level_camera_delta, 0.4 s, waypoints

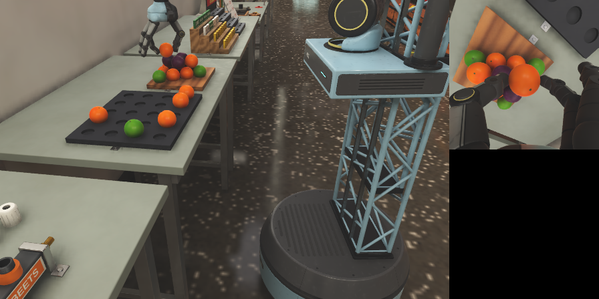R -244 338 1396, 0 100 0, -91 -1 -42, 51, tips 0 -38 176, 30 99 174, 0 37 178, -30 95 176. Camera 1318, -1 51 86, 100 2 0

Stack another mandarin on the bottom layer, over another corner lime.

R500494614500506500485t500508498i500497502m500489498r500500500
